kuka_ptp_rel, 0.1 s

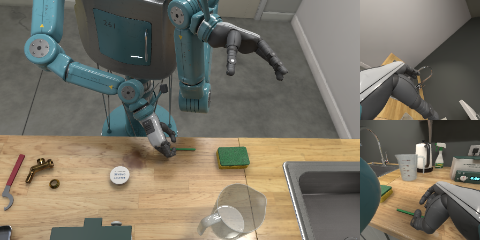R joints 69 -8 -93 80 23 -44 107, 417 275 928, -15 65 -74, 96 28 5, 9, tips 17 30 106, 18 63 107, 6 44 74. L joints 55 11 -8 143 119 113 -88, 411 410 1312, 90 43 -4, 44 -89 13, 96, tips 15 12 123, 21 -106 124, 4 -106 125. Torso joints 325. Camera 850 323 1706, -57 -6 -82, -25 96 10

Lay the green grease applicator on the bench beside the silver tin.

R: PTP_REL {A1 -0.02, A2 -0.65, A3 0.07, A4 -1.27, A5 1.49, A6 0.16, A7 -2.14}
R: GRIP(9.1)
L: PTP_REL {A1 0.35, A2 0.01, A3 0.05, A4 -0.11, A5 0.04, A6 0.08, A7 -0.19}
SET_torso({t1 -1.3})
